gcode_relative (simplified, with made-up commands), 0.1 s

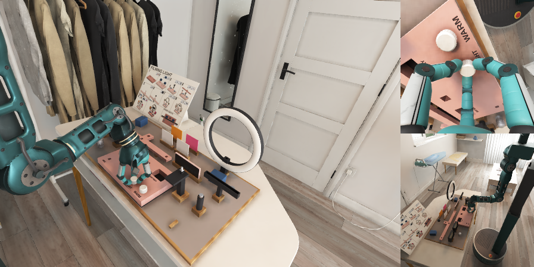R 326 133 60, -3 5 -100, -72 69 6, 20, tips 0 -18 152, 16 9 152, -16 9 152. Base. Camera 189 -429 595, 50 71 -51, 85 -52 11

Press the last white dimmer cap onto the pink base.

G91 G1 X0.4 Y0.6 Z-3.6 A0.0 B0.0 C0.0 S4.6
